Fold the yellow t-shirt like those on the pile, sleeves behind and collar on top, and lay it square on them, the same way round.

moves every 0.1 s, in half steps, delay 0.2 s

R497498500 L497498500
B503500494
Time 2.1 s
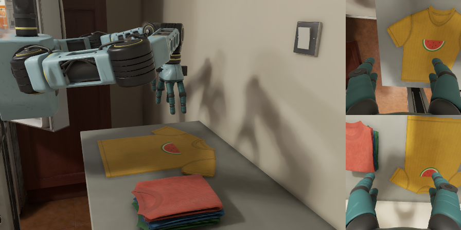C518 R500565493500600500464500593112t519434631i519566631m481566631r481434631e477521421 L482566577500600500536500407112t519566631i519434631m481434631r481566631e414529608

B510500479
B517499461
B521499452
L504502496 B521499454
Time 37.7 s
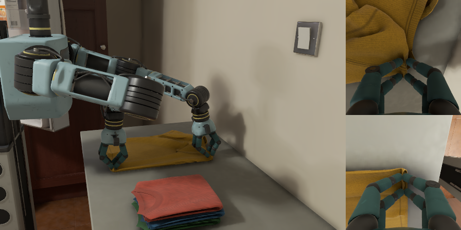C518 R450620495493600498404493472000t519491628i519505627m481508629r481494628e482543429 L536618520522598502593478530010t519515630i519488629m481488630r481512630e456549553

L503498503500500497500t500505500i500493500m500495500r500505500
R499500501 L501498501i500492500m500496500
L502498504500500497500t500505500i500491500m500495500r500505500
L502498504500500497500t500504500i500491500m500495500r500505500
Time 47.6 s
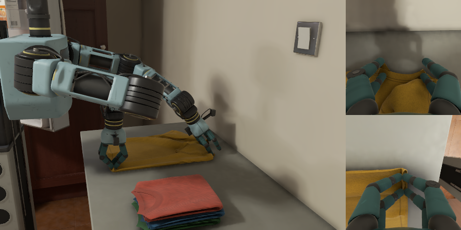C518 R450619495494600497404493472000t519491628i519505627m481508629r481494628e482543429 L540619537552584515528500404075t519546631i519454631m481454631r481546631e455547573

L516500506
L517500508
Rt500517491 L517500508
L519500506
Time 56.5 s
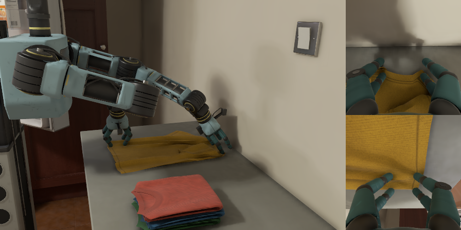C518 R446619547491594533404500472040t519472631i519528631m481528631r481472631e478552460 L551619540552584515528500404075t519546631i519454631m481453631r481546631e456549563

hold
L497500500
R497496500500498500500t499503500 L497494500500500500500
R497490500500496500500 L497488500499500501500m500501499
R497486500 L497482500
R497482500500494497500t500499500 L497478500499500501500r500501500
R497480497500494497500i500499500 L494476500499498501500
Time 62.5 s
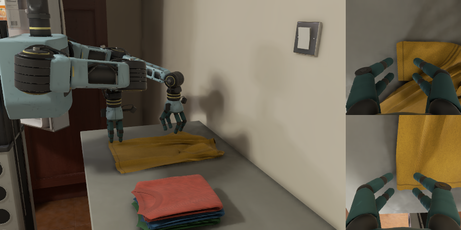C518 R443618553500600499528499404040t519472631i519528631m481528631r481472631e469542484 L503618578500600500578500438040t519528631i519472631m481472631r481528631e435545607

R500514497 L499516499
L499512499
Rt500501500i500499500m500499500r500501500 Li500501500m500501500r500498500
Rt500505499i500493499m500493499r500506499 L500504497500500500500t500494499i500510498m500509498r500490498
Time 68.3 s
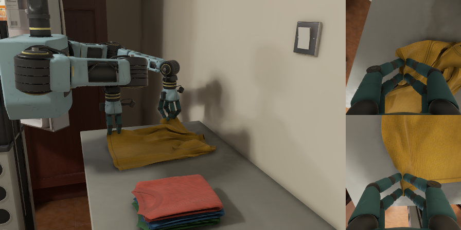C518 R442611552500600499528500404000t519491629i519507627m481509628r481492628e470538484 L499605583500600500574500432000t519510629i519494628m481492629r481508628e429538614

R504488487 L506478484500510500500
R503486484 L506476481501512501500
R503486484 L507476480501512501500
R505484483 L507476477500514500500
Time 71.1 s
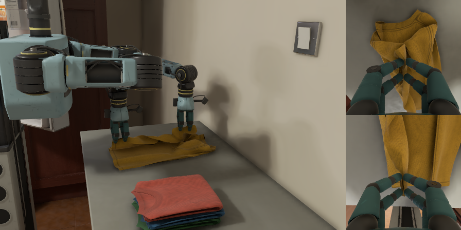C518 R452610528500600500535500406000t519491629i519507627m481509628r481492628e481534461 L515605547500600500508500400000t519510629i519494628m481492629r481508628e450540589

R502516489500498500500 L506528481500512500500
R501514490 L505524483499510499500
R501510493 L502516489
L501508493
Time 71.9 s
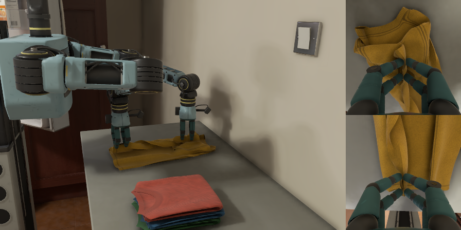C518 R453614525500600500536500407000t519491629i519507627m481509628r481492628e482536459 L517612543500600500499500400000t519510629i519494628m481492629r481508628e453544583

hold
hold
hold
hold
hold
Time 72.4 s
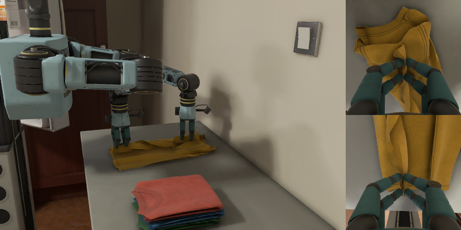C518 R453614525500600500536500407000t519491629i519507627m481509628r481492628e482536459 L517612543500600500499500400000t519510629i519494628m481492629r481508628e453544583

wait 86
R500502497506498503500 L499500499501500501500
R500504494512498505500 L500502497506500503500
R501506493519500506500 L500504497509500502500
R501506490522500509500 L500504497510500504500
R502506489525500509500 L498504496510500504500
R502508489526500510500 L498506496510500504500
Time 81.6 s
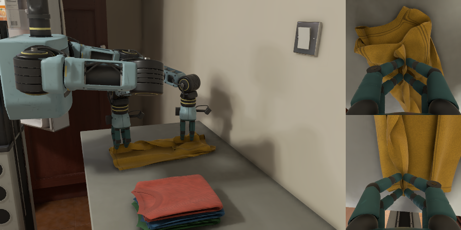C518 R453615525498600505536506407000t519491629i519507627m481508628r481492628e483537455 L517613543499600502499502400000t519510629i519494628m481492629r481508628e453544581

R502510489528500511500 L498506496510500504500
R502510489528500511500 L500506497510500504500
R504510490526500510500 L500506497510500504500
R502510491525500509500 L499506499510500504500
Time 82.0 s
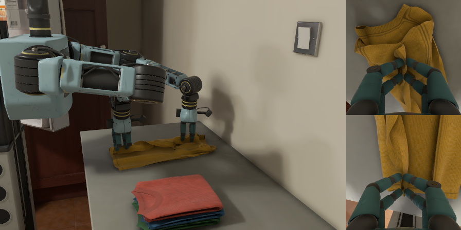C518 R454617524491597522535524409000t519490629i519507627m481508628r481491628e483540442 L517614542496600509499509400000t519510629i519494628m481492629r481508628e455544576

R501508493522500509500 L499506499510500504500
R501506493520500507500m500474484 L499504499509500502500
hold
hold
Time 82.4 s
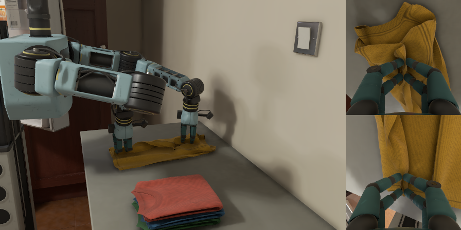C518 R454618523487593534534536413000t519490629i519507627m481508628r481491629e483543435 L517615542494599514499514401000t519510629i519494628m481492629r481508628e456544573

R497500500
hold
hold
hold
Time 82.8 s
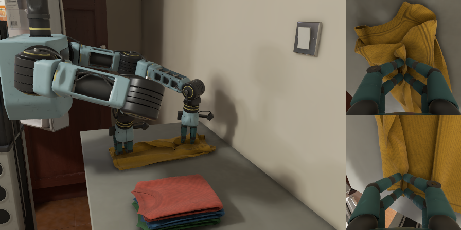C518 R454618522485591539533542415000t519490629i519507627m481508628r481491629e482544431 L517615542494599516499516401000t519510629i519494628m481492629r481508628e456544571

hold
hold
R497502503 L497500503
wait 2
L496498502
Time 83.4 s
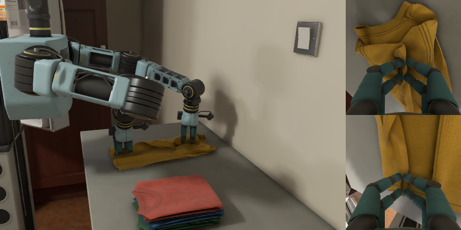C518 R454619522485591539533542415000t519490629i519507627m481508628r481491629e482544431 L517616542494599516499516401000t519510629i519494628m481492629r481508628e456544571

hold
hold
hold
hold
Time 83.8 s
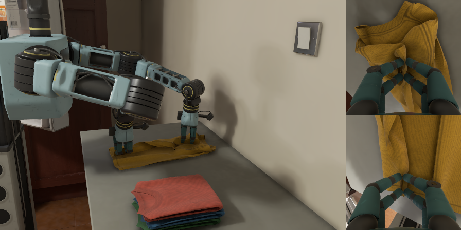C518 R454619522485591539533542415000t519490629i519507627m481508628r481491629e482544431 L517615542494599516499516401000t519510628i519494628m481492629r481508628e456544572

R499498499 L499498499
R500498497t499517492i500478487m500476486r500525485 L497498497t499484493i500523486m500525485r500475485
R500496497t499514493i500481489m500479488r500522487 Lt499486494i500521488m500522487r500478487
R498496496t500513494i500482491m500480490r500521489 L497498497t500487494i500519489m500521488r500479488
R498496496t500509496i500488494m500486493r500515492 L498498496t500491497i500513494m500515493r500485493
Rt500499500i500501501m500499500r500502499 L498498496t499500500i500500499m500501499r500499499
R501498496t500493502i500510503m500509502r500493502 L497498495t500506502i500490502m500492502r500509502
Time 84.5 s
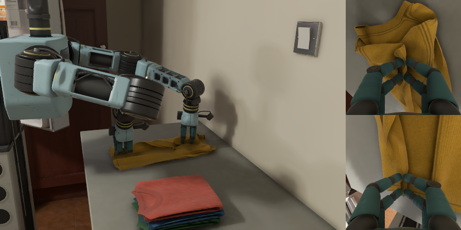C518 R454618522485591539533542415000t519490629i519507627m481508628r481491629e482544431 L517615542494599516499516401000t519510629i519494628m481492629r481508628e456544572

Rt500490502i500514504m500513503r500489502 Lt500510502i500486503m500488502r500513502
R501496496t500490502i500514503m500514502r500488502 L497498497t500510502i500486503m500487503r500514503
Rm500509501 L497496497t500507501m500491502
R498496496t500496500 L497496497m500495500
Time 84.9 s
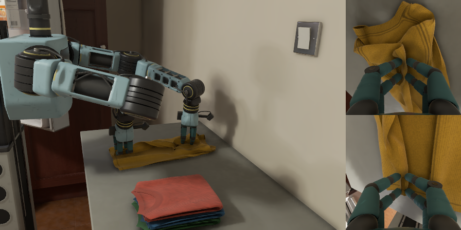C518 R455618521485591539533542415016t519483631i519515630m481516630r481484630e482544430 L517615541494599516499516401016t519517631i519485630m481485630r481515630e456544571

R498496496 L498496496t500502500i500497500r500502500
R500492494 L498492493
R501488493499502501500t500499500i500501500m500501500r500499500e501486496 L501486490500500497500t500501500m500499500
R501486493497502500500i500501500r500499500 L501482487501498496500t500501500m500499500r500501500
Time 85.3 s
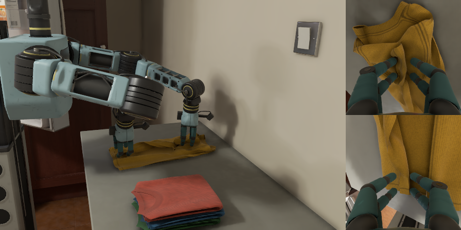C518 R455617521485591539533542415027t519478631i519522631m481522631r481478631e482543429 L517615541494599516499516401027t519522631i519478631m481478631r481522632e456544571

R502484491t500499500i500502500m500502500r500498500 L499478486501498493500t500501500i500499500m500498500
R502482489496502499500t500499500m500501500 L498476487501498493500t500501500
R504480487496502499500t500498500i500502500m500502500r500498500 L495474488501498493500t500502500i500498500m500498500r500502500
R504478487496502499500m500501500 L492474491501498493500
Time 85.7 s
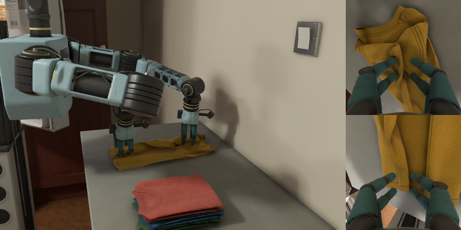C518 R455615519485591538532541415029t519477631i519523631m481523631r481477631e482541428 L518613539496599516500516401029t519523631i519477631m481477631r481523631e457543570

R502478486494504500500t500498500m500501500 L491472492501498493500
R503478484494506500500i500501500m500501500r500499500 L490472493500494492500m500499500
R505478483492512500500 L488470495498488493500t500501500i500499500m500499500r500501500
R506478481490520502500m500501500 L484470497497478495500
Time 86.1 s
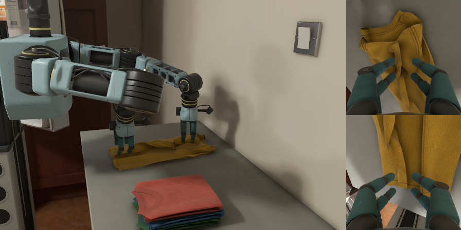C518 R456611517486592536531539413033t519475631i519524631m481524631r481475631e482538426 L517608537500599517502517401033t519525631i519475631m481476631r481524631e456540574

R503478481487528502500i500501500m500501500r500499500 L480470501496470496500i500499500m500499500r500501500
R502478480485534502500 L472470504494464497500
R502478477485538502500t500499500i500501500m500501500r500499500 L466470508493462499500t500501500i500499500m500499500r500501500
R502480477485538502500 L460470512493460499500
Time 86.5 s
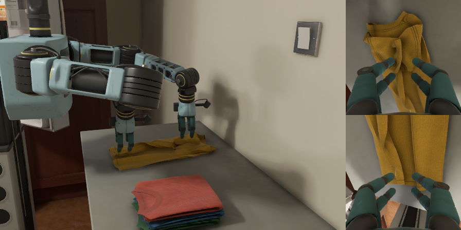C518 R457608513489594532519534408035t519475631i519525631m481525631r481475631e482535425 L515603536502599515515515402035t519526631i519475631m481475631r481525631e455538578

R500480476485538502500i500501500m500501500r500499500 L454470515493458499500i500499500m500499500r500501500
R500480476485538502500 L447472520493458499500
R499480475485538502500t500499500i500501500m500501500r500499500 L443472522493460499500t500501500i500499500m500499500r500501500
R500480473485536502500 L439474526493462499500
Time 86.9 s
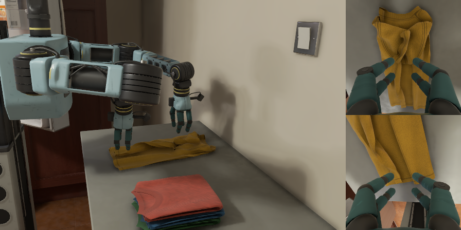C518 R458605510494596526500527404036t519474631i519526631m481526631r481474631e481534424 L509599538500599512535511407036t519526631i519474631m481474631r481526631e453537584

R500482473485536502500i500501500m500501500r500499500e500480497 L435474528493462499500m500499500
R498484472486534504500e499478499 L432476531493462499500
R497484473486534504500e499484499 L431476532493464499500i500499500r500501500
R497486473486532504500e499486499 L431478532493466499500
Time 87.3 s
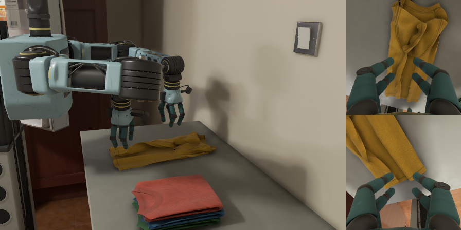C518 R458602505497598519479518404038t519473631i519527631m481527631r481473631e481531423 L499594542499600507555506417038t519527631i519473631m481473631r481527631e448535594

R497486476487530502500e499492499 L431480532494468500500
R497488476487528502500e500490497 L432482534494470500500e451488552
R497488476487526502500t500499500i500501500m500501500r500499500 L434484532496472502500t500501500i500499500m500499500e449488548
R499490477490524502500 L438484530497474500500e450490544
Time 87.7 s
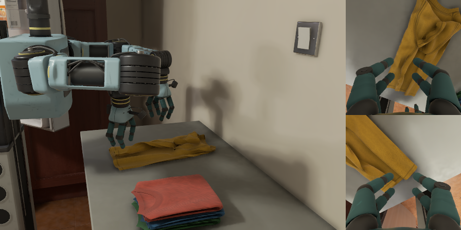C518 R458599500498599512460510409038t519473631i519527631m481527631r481473631e481528423 L488590547500600503571502430038t519527631i519473631m481473631r481527631e440535605

R499492480492522500500 L445486526497478500500
R498494487494514500500 L463490518497486500500
R498496493
L493498502
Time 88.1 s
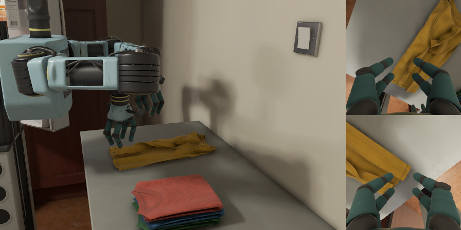C518 R458598497498600506447505415039t519472631i519528631m481528631r481472631e481527422 L478588552500600501581500442040t519528631i519472631m481472631r481527631e431533613

hold
hold
hold
R497502500500504500500 L488500492500492500500
R497504500500510500500t500499500i500501500m500501500r500499500 L478502486500486500500t500501500m500499500r500501500
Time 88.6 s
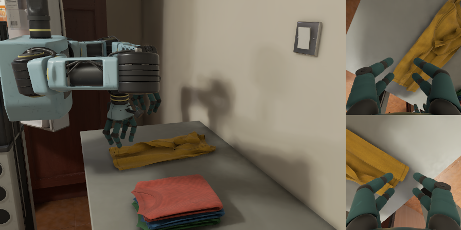C518 R458597496498600505445503417040t519472631i519528631m481528631r481472631e481527422 L476587554500600500583500444040t519528631i519472631m481472631r481527631e429533614

R496506502499514499500 L469506478500480500500
R496506502499516499500 L465508474500476500500i500499500r500502500
R497508503499516499500 L462510471500472500500
R497510503499518499500t500499500i500501500m500501500r500499500 L457512470500470500500t500501500m500499500
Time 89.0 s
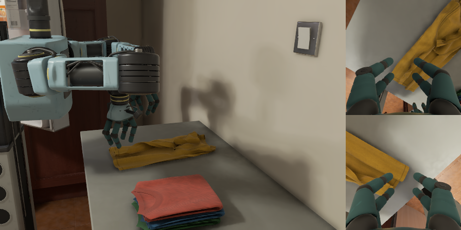C518 R458598496499600505440503420041t519471631i519528631m481528631r481472631e481528423 L472588551500600500587500451040t519529631i519472631m481472631r481528631e429533614

R496512504499518499500 L456514468500468500500i500499500
R495512503499520499500i500501500m500501500r500499500 L456516466500468500500i500499500m500499500r500501500
R495514503500522497500m500501500r500499500 L456520466500466500500m500499500
R495514503500522497500t500499500i500501500m500501500r500499500 L457522467500464500500t500501500i500499500m500499500
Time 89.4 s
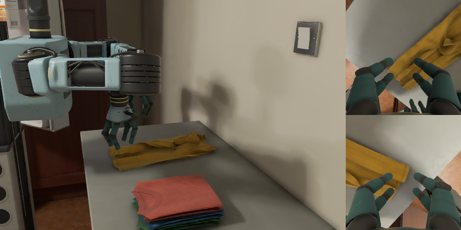C518 R458600497500600504432502426042t519471631i519529631m481529631r481471631e482529425 L465590546501600500595499468042t519529631i519471631m481471631r481529631e430534614

R495516503499522499500m500501500r500499500 L457524467500464500500i500499500m500499500
R496516504497522497500t500499500i500502500m500501500r500499500 L460526467499462499500t500501500i500498500m500499500r500501500
R496518504497524497500m500501500r500499500 L461528468499462499500i500499500m500499500
R495518503500524497500i500501500 L464530468499462499500
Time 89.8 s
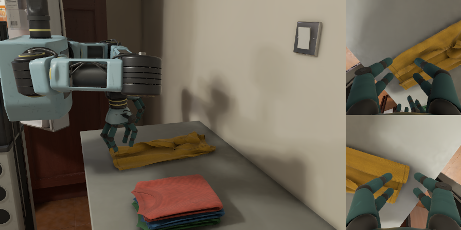C518 R457602498501600503423503436044t519470631i519530631m481530631r481470631e482530427 L458594541501600501599499488044t519530631i519470631m481470631r481530631e432537612

R495520503500522497500 L466530469500466500500
R495520503501520499500 L469530472499468499500
R496520504500518500500 L470532473499472499500
R496520504501516501500 L473536476499476499500e513518485
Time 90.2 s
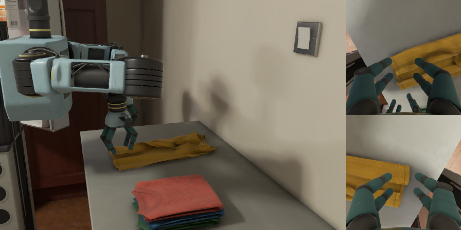C518 R456605498503600502416503445045t519470631i519531631m481530631r481470631e483532429 L453598536502600500600498507045t519530631i519470631m481470631r481530631e434540610

R496520504501516501500 L477538477499478499500
R496520502503514500500 L479538479497480497500
R496520502503514500500 L480538480497480497500
R496520502503512500500 L482536484497482497500
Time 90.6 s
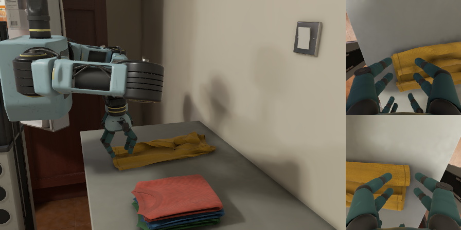C518 R456609499503600502411503454045t519470631i519531631m481530631r481470631e483534430 L449605532502600500597498522045t519530631i519470631m481470631r481530631e436543607

R497518503501512501500 L485534487499484499500
R497514503501510501500 L488528487499486499500
R497510500 L492520491
hold
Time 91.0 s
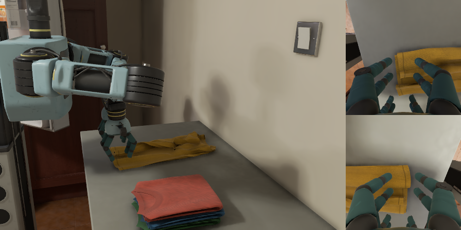C518 R456612500503600503408503461045t519470631i519531631m481530631r481470631e483537430 L446611529504600499594497533045t519530631i519470631m481470631r481530631e437547605

hold
hold
hold
hold
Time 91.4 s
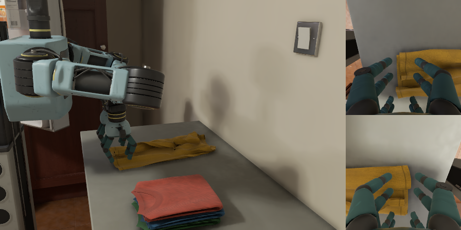C518 R456614500502600503407503464045t519470631i519531631m481530631r481470631e483538430 L445614528504600499593497536045t519530631i519470631m481470631r481530631e438549604

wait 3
R500504500e500498503 L501504499
R500510500e500498506 L501510499
R499514499 L501514499
R499518499 L500518497
R499520499 L500520497
R499522499 L500522497
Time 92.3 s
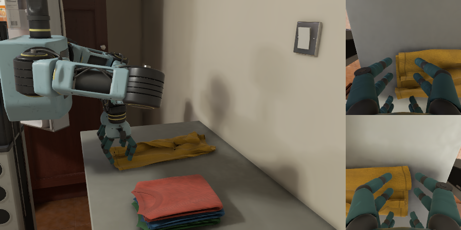C518 R456615500502600503407503464045t519470631i519531631m481530631r481470631e483538431 L446615528504600499593497536045t519530631i519470631m481470631r481530631e438550604

R499522499 L500522497
R500520500 L500520497
R500518500 L500518497
R499514499 L500516497
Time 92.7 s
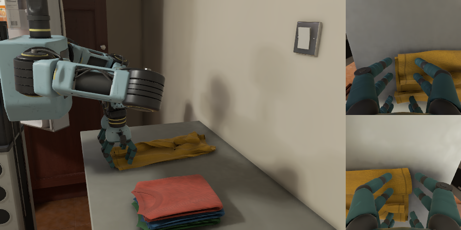C518 R456619500502600503407503464045t519470631i519531631m481530631r481470631e483540431 L446619528504600499593497536045t519530631i519470631m481470631r481530631e437552603

R499510499
Rt500501500i500499500m500499500r500501500 Lt500499500i500501500m500501500r500498500
R500506500t500505499i500493499m500493499r500507499 L501506499t500495499i500507499m500506499r500493499
R503506500t500510498i500485497m500485497r500515497 L503506500t500491498i500514497m500513497r500486497
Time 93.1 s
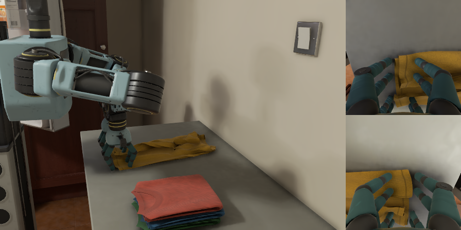C518 R456621500502600503407503464045t519470631i519530631m481530631r481470631e483541431 L446621527504600499593496536045t519530631i519470631m481470631r481530631e438553603

R504506501t500517496i500473492m500474492r500527492 Lt500483496i500525492m500524493r500475492
Rt500522492i500466486m500467486r500534486 L501504501t500477493i500533486m500533487r500467486
R501502501t500517494i500476490m500477490r500525490 L501502501i500525489m500525490r500474489
Rt500508498i500490496m500489496r500512496 L501502501t500490497i500512495m500513495r500487495
